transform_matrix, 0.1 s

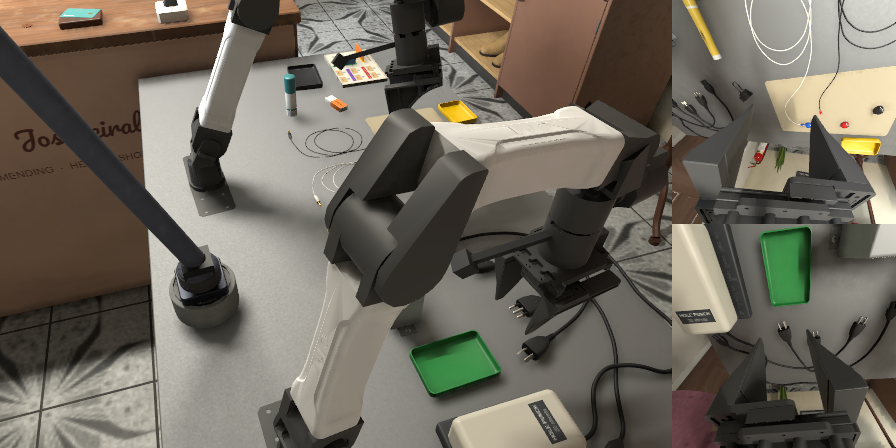R 362 -256 124, 3 1 -100, -6 100 1, 56. L 424 219 123, 8 -29 -95, 49 84 -22, 75. Camera 4 -548 659, 26 67 -69, 93 -36 0
right matrix: -0.998 -0.060 0.034 0.362 -0.059 0.998 0.007 -0.256 -0.035 0.005 -0.999 0.124; gripper: 0.056
left matrix: -0.866 0.494 0.080 0.424 0.453 0.841 -0.295 0.219 -0.213 -0.219 -0.952 0.123; gripper: 0.075

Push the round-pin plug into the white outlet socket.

right matrix: -0.997 -0.059 0.055 0.388 -0.059 0.998 -0.001 -0.246 -0.055 -0.005 -0.998 0.115
left matrix: -0.801 0.593 0.084 0.428 0.531 0.767 -0.359 0.201 -0.278 -0.243 -0.929 0.125
